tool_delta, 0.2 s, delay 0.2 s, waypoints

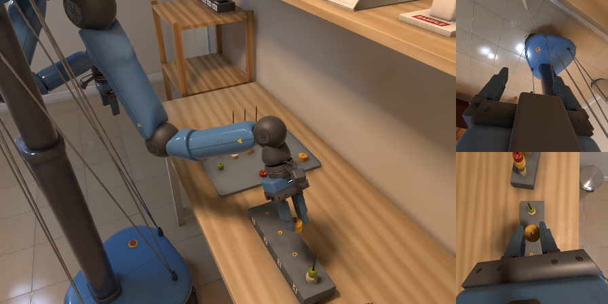R 136 630 558, 26 87 -42, -85 0 -53, 31. L -506 684 1246, 0 100 0, 60 0 -80, 94. Base. Camera 816, -2 60 80, 100 4 0

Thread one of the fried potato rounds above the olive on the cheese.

R558498543500500500499 L500500500 B500500500
